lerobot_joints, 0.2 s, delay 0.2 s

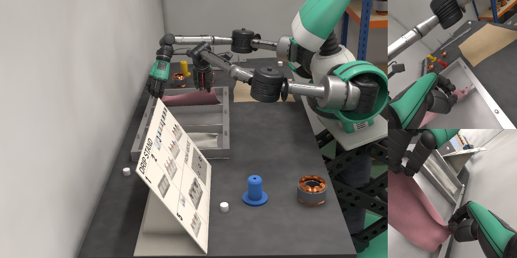R joints 108 45 -82 59 116 -72 -73, 689 -269 104, 26 -5 -96, 20 98 0, 0, tips 16 50 120, 19 61 126, 3 55 125, -12 52 122, -28 54 109. L joints 115 -5 -88 60 121 -66 -40, 498 -218 121, 1 0 -100, 20 98 0, 0, tips 18 -47 121, 24 -61 126, 5 -60 125, -13 -53 122, -28 -55 109. Torso joints 144. Base. Camera 744 1476 845, -9 -88 -46, -99 14 -7
{"right_j1.pos": 107.9, "right_j2.pos": 45.4, "right_j3.pos": -82.1, "right_j4.pos": 58.7, "right_j5.pos": 115.6, "right_j6.pos": -71.8, "right_j7.pos": -72.8, "right_grip.pos": 0, "right_thumb_x.pos": 16.3, "right_thumb_y.pos": 50.4, "right_thumb_z.pos": 119.7, "right_index_x.pos": 18.7, "right_index_y.pos": 60.8, "right_index_z.pos": 126.0, "right_middle_x.pos": 3.4, "right_middle_y.pos": 55.1, "right_middle_z.pos": 124.5, "right_ring_x.pos": -12.5, "right_ring_y.pos": 51.9, "right_ring_z.pos": 121.6, "right_little_x.pos": -27.9, "right_little_y.pos": 53.5, "right_little_z.pos": 108.9, "left_j1.pos": 115.1, "left_j2.pos": -5.0, "left_j3.pos": -88.4, "left_j4.pos": 59.7, "left_j5.pos": 120.8, "left_j6.pos": -65.6, "left_j7.pos": -40.3, "left_grip.pos": 0, "left_thumb_x.pos": 18.5, "left_thumb_y.pos": -47.5, "left_thumb_z.pos": 120.5, "left_index_x.pos": 23.7, "left_index_y.pos": -61.1, "left_index_z.pos": 126.4, "left_middle_x.pos": 4.6, "left_middle_y.pos": -59.7, "left_middle_z.pos": 125.4, "left_ring_x.pos": -12.7, "left_ring_y.pos": -53.2, "left_ring_z.pos": 122.0, "left_little_x.pos": -28.0, "left_little_y.pos": -54.5, "left_little_z.pos": 109.1, "t1.pos": 143.7, "forward.pos": 0.0, "left.pos": 0.0, "turn_left.pos": 0.0}

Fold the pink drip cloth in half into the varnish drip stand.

{"right_j1.pos": 108.4, "right_j2.pos": 41.8, "right_j3.pos": -81.7, "right_j4.pos": 58.6, "right_j5.pos": 113.8, "right_j6.pos": -70.7, "right_j7.pos": -69.2, "right_grip.pos": 0, "right_thumb_x.pos": 19.1, "right_thumb_y.pos": 69.7, "right_thumb_z.pos": 108.4, "right_index_x.pos": 19.6, "right_index_y.pos": 38.5, "right_index_z.pos": 117.0, "right_middle_x.pos": 4.4, "right_middle_y.pos": 48.1, "right_middle_z.pos": 121.2, "right_ring_x.pos": -12.5, "right_ring_y.pos": 52.3, "right_ring_z.pos": 121.6, "right_little_x.pos": -27.8, "right_little_y.pos": 53.5, "right_little_z.pos": 108.9, "left_j1.pos": 114.5, "left_j2.pos": 1.0, "left_j3.pos": -87.2, "left_j4.pos": 64.5, "left_j5.pos": 120.6, "left_j6.pos": -67.5, "left_j7.pos": -41.1, "left_grip.pos": 0, "left_thumb_x.pos": 19.2, "left_thumb_y.pos": -69.7, "left_thumb_z.pos": 108.3, "left_index_x.pos": 20.1, "left_index_y.pos": -39.6, "left_index_z.pos": 117.8, "left_middle_x.pos": 4.5, "left_middle_y.pos": -50.5, "left_middle_z.pos": 120.9, "left_ring_x.pos": -12.6, "left_ring_y.pos": -52.9, "left_ring_z.pos": 121.7, "left_little_x.pos": -28.0, "left_little_y.pos": -54.5, "left_little_z.pos": 109.1, "t1.pos": 143.4, "forward.pos": 0.2, "left.pos": 0.0, "turn_left.pos": 0.0}
